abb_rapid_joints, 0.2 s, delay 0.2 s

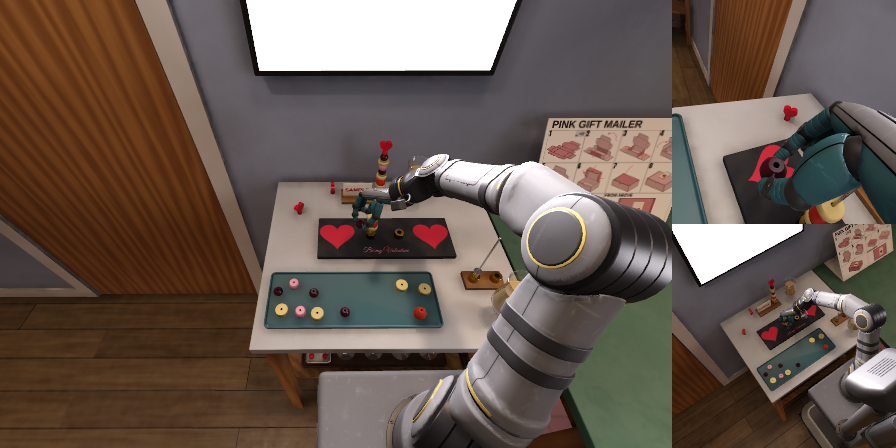R joints 44 27 44 106 34 44 -57, 479 93 158, -26 33 -91, 79 61 0, 9, tips 13 25 105, 13 56 105, 5 38 54. Torso joints 547. Base. Head -1 50. Camera 17 158 696, 65 -1 -76, -1 -100 0
MoveAbsJ [43.5,26.8,44.0,106.0,33.7,44.1,-56.8], vmax, fine, tool0;
g_MoveTo 9.4;
Set_thumb [12.6,24.6,104.6];
Set_index [13.2,55.5,105.1];
Set_middle [5.1,37.8,54.1];
Set_torso [547.3];
Set_base [0.0,0.0,0.0];
Set_head [-0.7,49.6];

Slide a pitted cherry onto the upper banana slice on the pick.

MoveAbsJ [38.3,29.0,37.5,88.8,28.5,50.2,-41.7], vmax, fine, tool0;
g_MoveTo 0.0;
Set_thumb [13.6,31.8,102.5];
Set_index [14.2,48.4,103.1];
Set_middle [5.1,37.8,54.0];
Set_base [-0.1,-0.1,0.0];
